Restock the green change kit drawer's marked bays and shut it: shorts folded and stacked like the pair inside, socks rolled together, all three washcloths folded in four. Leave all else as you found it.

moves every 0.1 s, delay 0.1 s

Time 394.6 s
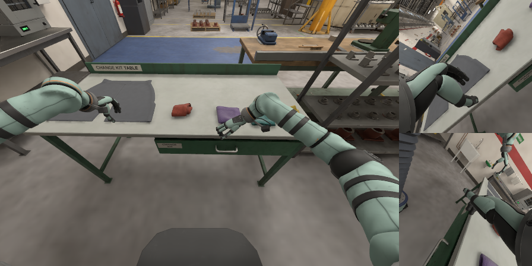C549 R533617344491600500400491502000t554581567i520568588m504571593e600577285 L414593354500600509498509400039t512487604i518435605m503435605e372553264 E500542

Re504467508
Re500467508
Re497469508
Re495470508
Re494475507
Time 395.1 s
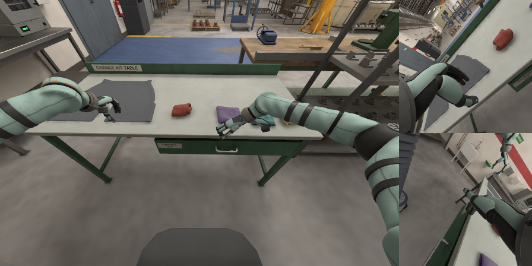C549 R534617344491600500400491502000t554581567i520568588m504571593e602559289 L414593354500600509498509400039t512487604i518435605m503435605e372553264 E500542

R501499498500502500500
R502498497501504501500
R502499495501507503500
R502500494502509504500
R503501494502512504500
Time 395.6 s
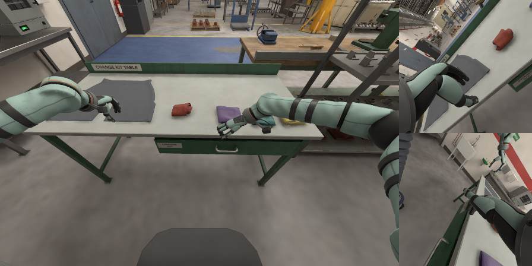C549 R534617343489599502401489508000t554581567i520568588m504571593e604551289 L414593353500600509498509400039t512487604i518435605m503435605e372553264 E500542

R503501494502513505500e511496491
R503502495503513505500
R503503496503514504500
R503504496502514504500
R502505496502514505500
